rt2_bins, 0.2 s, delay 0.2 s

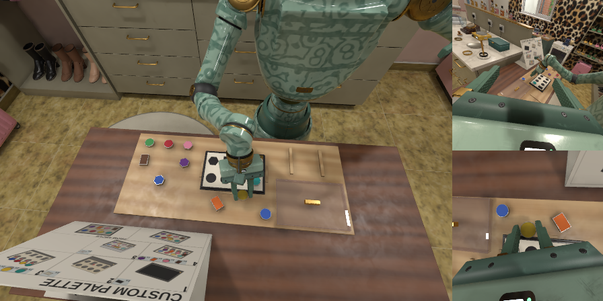R 565 -206 865, 42 11 -90, 26 -96 0, 32. L 402 208 1197, 54 -81 -22, -83 -55 -2, 110. Base. Camera 782 -223 1484, -50 -6 -86, -9 100 -2

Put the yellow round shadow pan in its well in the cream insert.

0 113 127 122 128 129 118 255 128 128 128 128 128 128 0 128 128 128
